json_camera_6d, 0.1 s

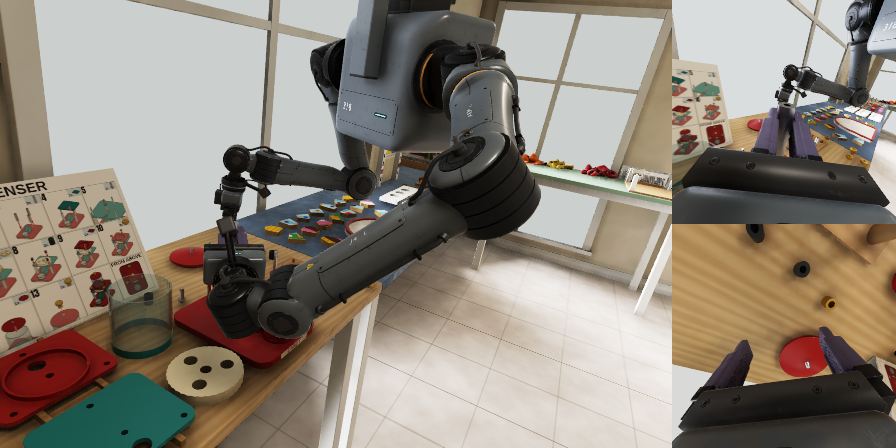R -304 21 1190, -19 94 27, 12 30 -95, 94. L -189 21 766, -25 -45 86, 96 2 29, 20. Base. Camera 550, 12 -93 -35
{"right": {"position": [-0.304, 0.021, 1.190], "rotation": [0.974, 0.145, 0.171, 0.122, 0.297, -0.947], "gripper": 0.094}, "left": {"position": [-0.189, 0.021, 0.766], "rotation": [0.145, -0.894, -0.425, 0.956, 0.016, 0.292], "gripper": 0.020}, "base": [0.000, 0.000, 0.000]}

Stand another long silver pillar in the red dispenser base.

{"right": {"position": [-0.304, 0.021, 1.190], "rotation": [0.975, 0.145, 0.171, 0.122, 0.297, -0.947], "gripper": 0.094}, "left": {"position": [-0.189, 0.026, 0.767], "rotation": [0.146, -0.893, -0.425, 0.956, 0.017, 0.292], "gripper": 0.010}, "base": [0.000, 0.000, 0.000]}
